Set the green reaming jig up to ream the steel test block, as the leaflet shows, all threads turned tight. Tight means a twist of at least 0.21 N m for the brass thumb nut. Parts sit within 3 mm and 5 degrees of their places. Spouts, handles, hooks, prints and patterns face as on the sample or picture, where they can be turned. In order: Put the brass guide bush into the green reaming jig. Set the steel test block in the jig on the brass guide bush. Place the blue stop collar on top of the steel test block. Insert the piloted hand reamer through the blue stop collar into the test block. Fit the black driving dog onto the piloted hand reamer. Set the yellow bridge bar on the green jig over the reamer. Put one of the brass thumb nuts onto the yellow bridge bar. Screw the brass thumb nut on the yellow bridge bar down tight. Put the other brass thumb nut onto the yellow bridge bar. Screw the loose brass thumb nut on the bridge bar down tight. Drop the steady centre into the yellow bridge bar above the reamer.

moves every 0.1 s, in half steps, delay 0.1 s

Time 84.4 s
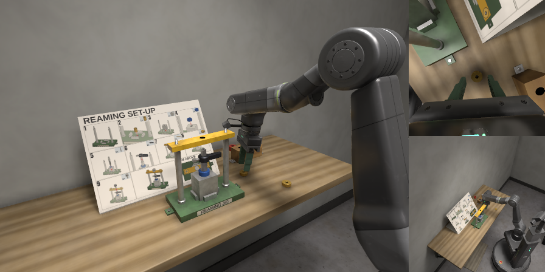C521 R533601430486599498484500599050e569506351

R499536498
R501528498
R501516498
hold
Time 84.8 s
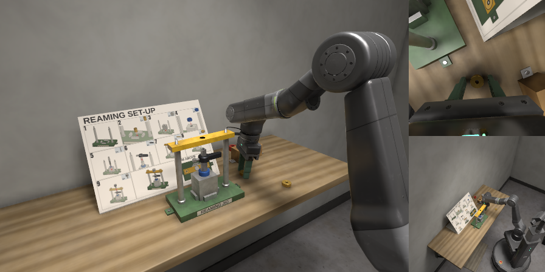C521 R532609430486599497484500599050e567507353

hold
R502498499500498500460
R502498499500498500460
R501498498500500500460
hold
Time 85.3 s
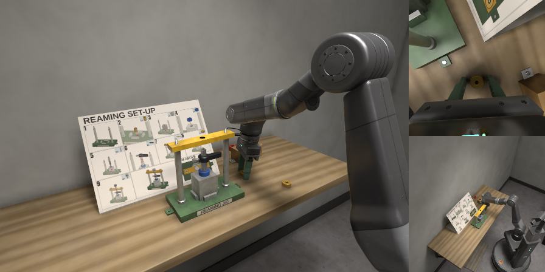C521 R532609430486599497483501599050e567508354

R501498498502500501469
R502498499
hold
hold
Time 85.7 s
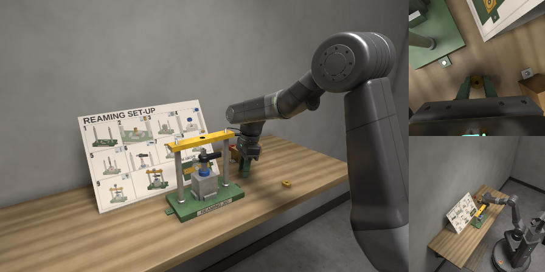C521 R532609430486599498483500599028e567507353

hold
hold
R501480498
R502460494
R509448478500496500500
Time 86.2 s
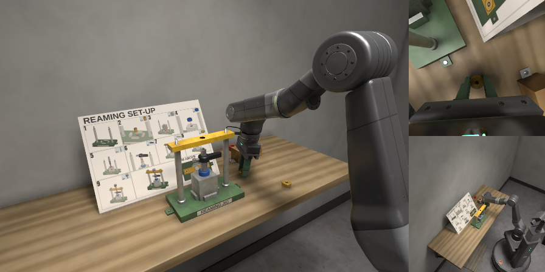C521 R532606430486599498484500599028e567507353

R515444458500490500500
R518438439500486500500
R521434425500482500500
R521434417500478500500
